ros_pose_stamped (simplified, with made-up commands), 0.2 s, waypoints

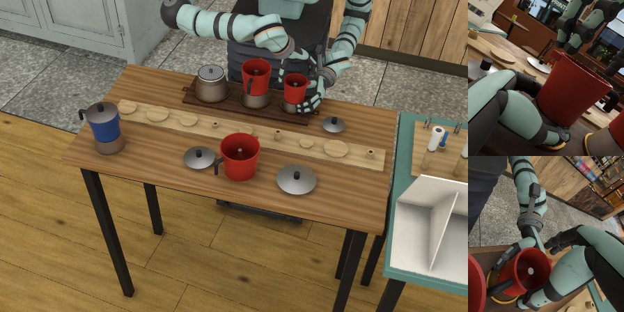R 378 127 923, 0 -1 -100, -62 79 0, 75, tips 13 -4 104, 18 83 105, 4 83 105. L 374 132 837, 54 -81 -20, -83 -56 0, 52, tips 13 -7 105, 18 -71 105, 4 -74 106. Base. Camera 1501 292 1788, -66 -20 -73, -28 96 -1
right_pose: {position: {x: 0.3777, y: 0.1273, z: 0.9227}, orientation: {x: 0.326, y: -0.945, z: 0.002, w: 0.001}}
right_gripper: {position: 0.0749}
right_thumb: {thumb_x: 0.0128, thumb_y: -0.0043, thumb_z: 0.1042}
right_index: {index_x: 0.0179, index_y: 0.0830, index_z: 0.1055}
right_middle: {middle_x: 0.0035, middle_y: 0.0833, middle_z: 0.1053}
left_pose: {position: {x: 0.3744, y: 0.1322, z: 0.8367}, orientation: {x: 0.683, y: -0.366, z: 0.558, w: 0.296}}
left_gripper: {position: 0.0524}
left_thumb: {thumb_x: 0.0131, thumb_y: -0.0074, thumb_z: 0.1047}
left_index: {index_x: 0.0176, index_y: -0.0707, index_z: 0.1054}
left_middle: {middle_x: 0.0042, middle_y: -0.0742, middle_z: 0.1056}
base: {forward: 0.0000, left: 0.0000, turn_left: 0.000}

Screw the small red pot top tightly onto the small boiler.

right_pose: {position: {x: 0.3785, y: 0.1276, z: 0.9222}, orientation: {x: 0.523, y: -0.852, z: 0.003, w: 0.001}}
right_thumb: {thumb_x: 0.0133, thumb_y: -0.0055, thumb_z: 0.1038}
right_index: {index_x: 0.0179, index_y: 0.0839, index_z: 0.1055}
right_middle: {middle_x: 0.0036, middle_y: 0.0841, middle_z: 0.1052}
left_pose: {position: {x: 0.3745, y: 0.1323, z: 0.8368}, orientation: {x: 0.683, y: -0.367, z: 0.557, w: 0.296}}
left_gripper: {position: 0.0376}
left_thumb: {thumb_x: 0.0138, thumb_y: -0.0391, thumb_z: 0.0984}
left_index: {index_x: 0.0172, index_y: -0.0506, index_z: 0.1023}
left_middle: {middle_x: 0.0046, middle_y: -0.0623, middle_z: 0.1044}
base: {forward: 0.0003, left: -0.0009, turn_left: 0.000}
